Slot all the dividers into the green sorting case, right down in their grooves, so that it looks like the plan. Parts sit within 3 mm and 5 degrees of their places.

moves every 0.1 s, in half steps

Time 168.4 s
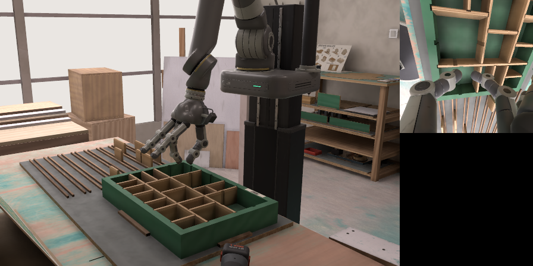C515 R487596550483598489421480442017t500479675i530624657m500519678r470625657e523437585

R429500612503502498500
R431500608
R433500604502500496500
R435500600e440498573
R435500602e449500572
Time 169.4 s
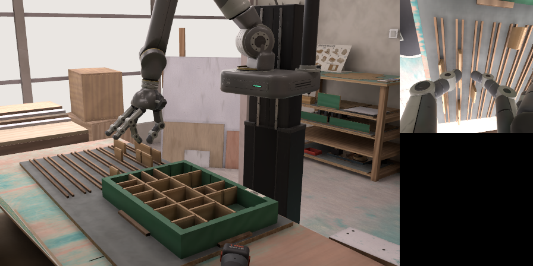C515 R449596607488599492420486442017t500479675i530624657m500519678r470625657e493436626

R426500614502500499500e472516582
R429500615500500497500e475520582
R427500616e478522577
R428500613503500498500e480526573
R434502601e480528563
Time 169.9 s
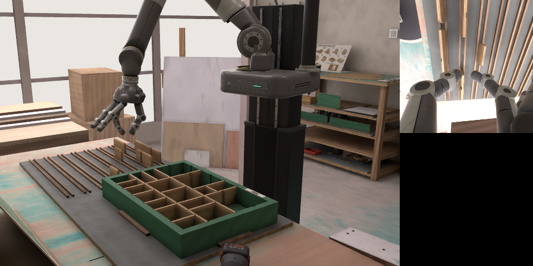C515 R429596638491599493420488442017t500479675i530624657m500519678r470625657e486442648

R446508584502502499500e481528547
R465514557
R483520528
R493522508
R498522501
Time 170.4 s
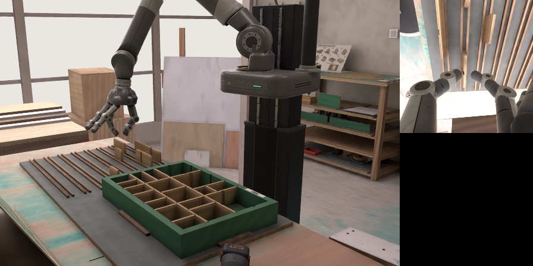C515 R422601648491599493419489442017t500479675i530624657m500519678r470625657e481449656

R500516500
hold
hold
hold
R499508498
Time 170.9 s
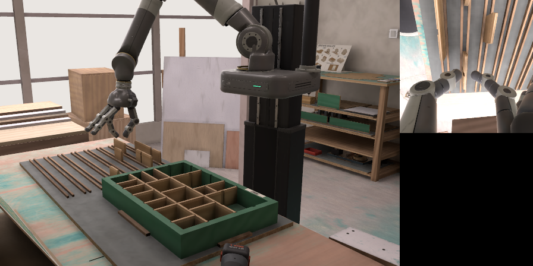C515 R422603648491599493419489442017t500479675i530624657m500519678r470625657e480450656

R499520498
R499528498
R500530497t500501500m500498500
R502528499500498500500t500504499i500498502m500492498r500499501
R500524500t500502500i500501500m500498500r500500499
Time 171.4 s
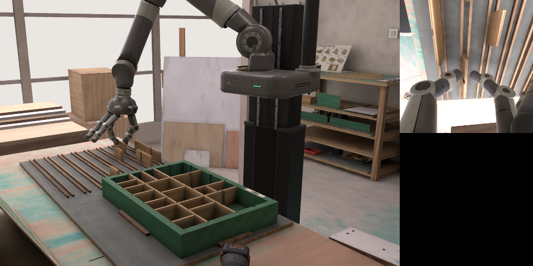C515 R422610648491599493419489442011t500481675i530624658m500515677r470624657e476455656

R500516500t500504501m500497501
R500510500t500503501m500498501r500501499
Rt500504501m500496501
Rt500505500m500495500
Rt500502499m500497499
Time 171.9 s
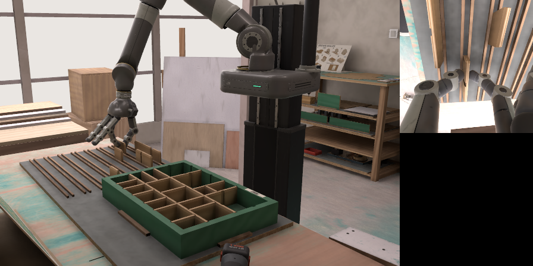C515 R422612648491599493419489442006t500484676i530623659m500514679r470623659e475457656

Rt500511494i500499501m500482491r500499500
R500498500t500521489i500496504m500468481r500496503
R500488500t500527485i500492507m500461475r500493506
R500474500t500526486i500491507m500462476r500494505
R500448500t500525487i500492506r500495504
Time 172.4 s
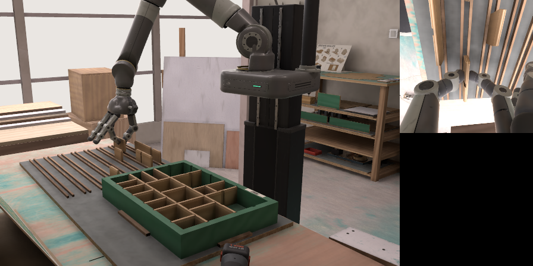C515 R422608648491599493419489442002t500486675i530615665m500511677r470613667e476455656

R502424499i500492506r500495503
R507416492i500492505
R513424480
R528452454
R544478426i500496502r500504497
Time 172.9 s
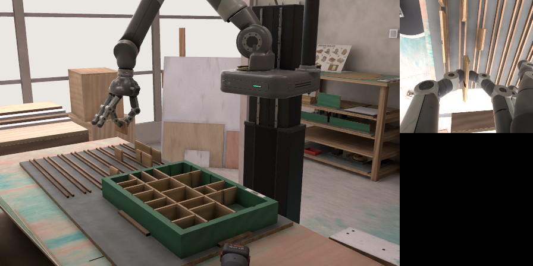C515 R427590641491599493420489442002t500486675i530605671m500511677r470603673e488441652

R562492403i500495503
R572498390
R575500387i500496502
R574500386
R574500386
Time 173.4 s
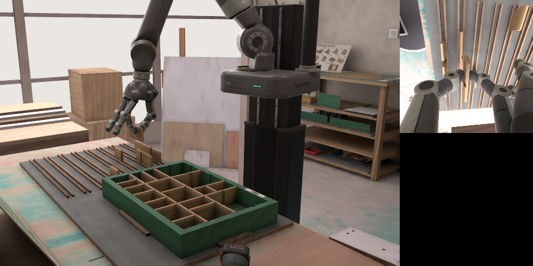C515 R447590611491599493419489442002t500486675i530599675m500511677r470602674e496434633

R574500386i500498501
R574500389e531490431
R572500390e528492441
R572500390498500501500e527496447
R571500388e527500447
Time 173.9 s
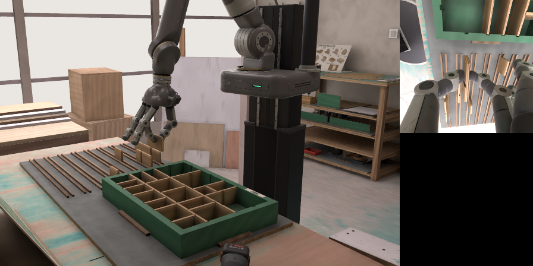C515 R467590581490599493419488442002t500486675i530598675m500511677r470602674e504432615

R572500387e531502441
R570500394
R561502408
R549506425
R530512454
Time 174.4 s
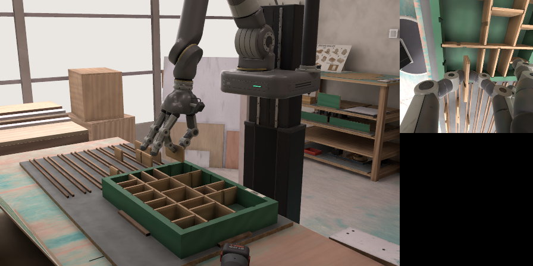C515 R484591556490599493419488442002t500486675i530598675m500511677r470602674e514433598

R513516480
R504518495
R500518500497500500500
R500512500
R498504501
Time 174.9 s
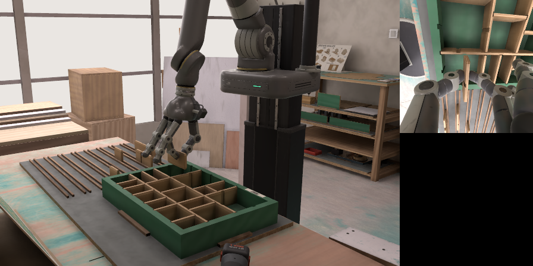C515 R485595554490599492419488442002t500486675i530598675m500511677r470602674e513436594

hold
hold
R500500500
R500504500503500500500
R500506500506500501500
R502508499
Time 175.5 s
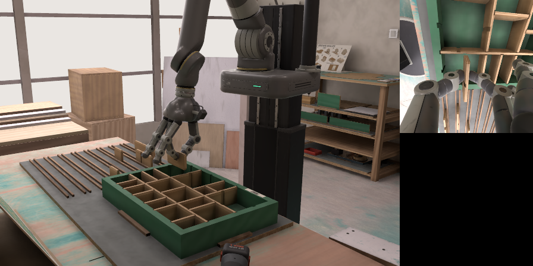C515 R485596554490599494419489442002t500486675i530598675m500511677r470602674e513437592

R500510500
R498510501
R500510500
R500510500
R500512500
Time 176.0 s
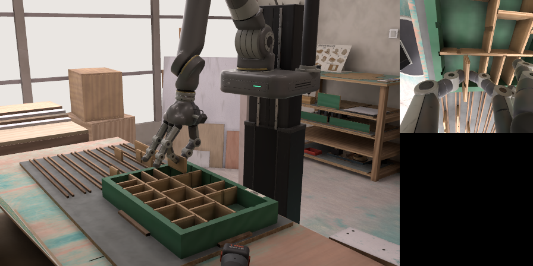C515 R485599554490599495419489442002t500486675i530598675m500511677r470602674e513439590

R500512500
R500508500
hold
hold
R500504500
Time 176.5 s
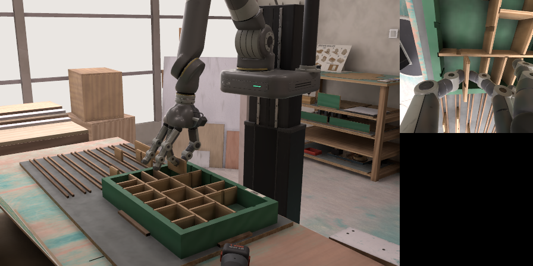C515 R485601554490599495419489442002t500486675i530598675m500511677r470602674e512440588

R500510500
R500516500
R501522502500500503500
R501526502496500508500
R503526500493500510500
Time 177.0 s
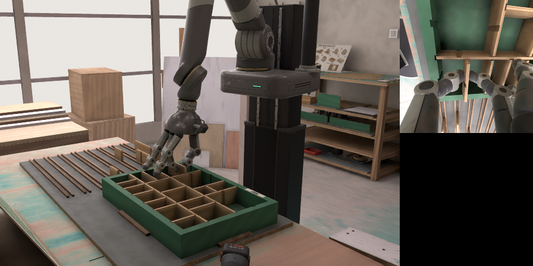C515 R485606555487599493420485442002t500486675i530598676m500511677r470602674e513443583

R504526502493500510500
R501522502493500510500t500519491i500499500m500470484r500505497
R501516502496500508500t500506498m500489496r500502499
R500510500498500504500t500499500i500501500m500501500r500501500
Rt500498500i500501500m500501500
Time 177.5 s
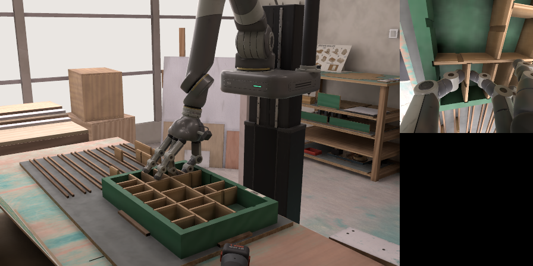C515 R485611555481597488421478443005t500485675i530598675m500514678r470603674e520447574

Rt500496500m500502499
R500502500t500496500m500502499r500498501
Rt500496500i500504498m500503499r500503499
Rt500498500i500505497
Ri500505497r500503498
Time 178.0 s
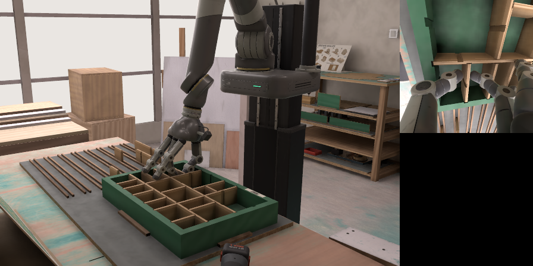C515 R485611554481597488421478443012t500482675i530602673m500517677r470605672e521448573

R500496500i500502499r500502499
R501484502t500498500r500502499
R498462504i500505497m500501501r500508495
R494436509t500498501i500513491r500508495
R484434525i500513491m500501501r500513491
